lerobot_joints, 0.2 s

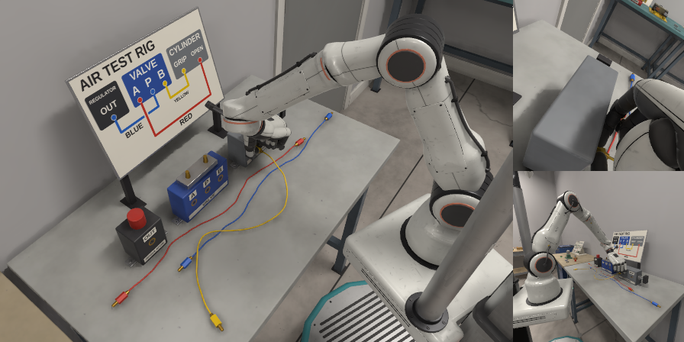R joints -37 25 107 -63 71 116, 571 205 55, 12 5 -99, 35 -94 -1, 0, tips 21 51 155, 27 79 158, 9 64 89, -15 61 79, -31 59 72. Torso joints 530. Base. Camera -209 670 957, 58 -34 -74, -51 -86 0
{"j1.pos": -36.7, "j2.pos": 25.5, "j3.pos": 107.3, "j4.pos": -63.4, "j5.pos": 71.2, "j6.pos": 115.6, "grip.pos": 0, "thumb_x.pos": 21.2, "thumb_y.pos": 51.1, "thumb_z.pos": 154.8, "index_x.pos": 26.9, "index_y.pos": 79.0, "index_z.pos": 157.6, "middle_x.pos": 9.3, "middle_y.pos": 64.1, "middle_z.pos": 88.8, "ring_x.pos": -14.6, "ring_y.pos": 60.9, "ring_z.pos": 79.3, "little_x.pos": -31.2, "little_y.pos": 59.0, "little_z.pos": 72.1, "t1.pos": 530.0, "forward.pos": 0.0, "left.pos": 0.0, "turn_left.pos": 0.0}

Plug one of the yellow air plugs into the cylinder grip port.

{"j1.pos": -36.7, "j2.pos": 25.3, "j3.pos": 107.6, "j4.pos": -63.4, "j5.pos": 71.1, "j6.pos": 115.6, "grip.pos": 0, "thumb_x.pos": 21.7, "thumb_y.pos": 49.6, "thumb_z.pos": 154.9, "index_x.pos": 27.7, "index_y.pos": 80.4, "index_z.pos": 157.6, "middle_x.pos": 9.3, "middle_y.pos": 64.1, "middle_z.pos": 89.1, "ring_x.pos": -14.6, "ring_y.pos": 60.9, "ring_z.pos": 79.2, "little_x.pos": -31.2, "little_y.pos": 59.0, "little_z.pos": 73.0, "t1.pos": 530.0, "forward.pos": 0.0, "left.pos": 0.0, "turn_left.pos": 0.0}
